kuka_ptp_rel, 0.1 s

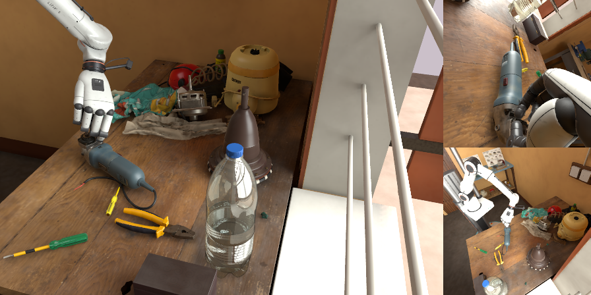R joints -25 36 108 -59 78 96, 507 78 829, -29 -8 -95, 27 -96 0, 0, tips 24 53 155, 26 81 157, 10 62 98, -14 58 88, -31 57 79. Torso joints 534. Base. Camera 711 -999 1511, 14 81 -56, 99 -15 3

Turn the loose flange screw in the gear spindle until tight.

SET_thumb({thumb_x 0.0, thumb_y 2.0, thumb_z 0.0})
